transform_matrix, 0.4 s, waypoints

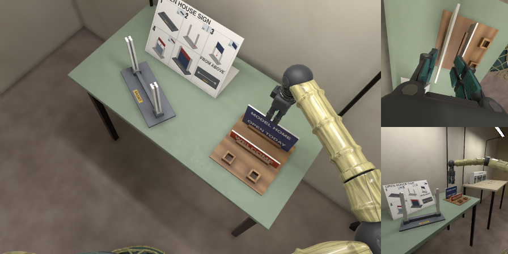R 703 -541 207, 0 1 -100, -81 58 1, 40. Camera 161 -236 1237, 41 0 -91, 5 -100 2
matrix: -0.585 -0.811 -0.002 0.703 -0.811 0.585 0.009 -0.541 -0.006 0.007 -1.000 0.207; gripper: 0.040

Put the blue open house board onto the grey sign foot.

matrix: -0.583 -0.812 -0.001 0.702 -0.812 0.583 0.004 -0.547 -0.002 0.003 -1.000 0.180; gripper: 0.039
